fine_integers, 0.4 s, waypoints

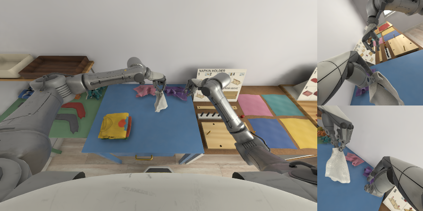R 623 -194 1038, 0 26 -96, 94 33 9, 4, tips 16 35 134, 18 64 137, 7 47 80, -11 43 71. L 630 -16 1064, -1 -15 -99, -32 94 -14, 0, tips 17 -42 134, 19 -60 135, 7 -48 68, -11 -47 60. Base. Head 0 54. Camera 130 -1 1577, 58 0 -81, 0 -100 0
62329,-19379,103842,-17033,-24296,-3224,437,1594,3464,13402,1781,6367,13724,706,4675,8011,-1061,4339,7123,62958,-1594,106416,4977,-30553,2270,0,1718,-4210,13382,1853,-5955,13462,743,-4845,6751,-1075,-4685,6023,0,0,0,14,9432

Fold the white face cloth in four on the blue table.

61135,-18152,102297,-17101,-23312,-4344,802,1503,3308,13384,1628,6889,13534,707,4676,8023,-1063,4337,7104,61833,-316,106444,7810,-29801,2331,0,1820,-5824,12779,1950,-4482,12856,737,-4802,6798,-1073,-4616,6057,2,48,5,5,9432
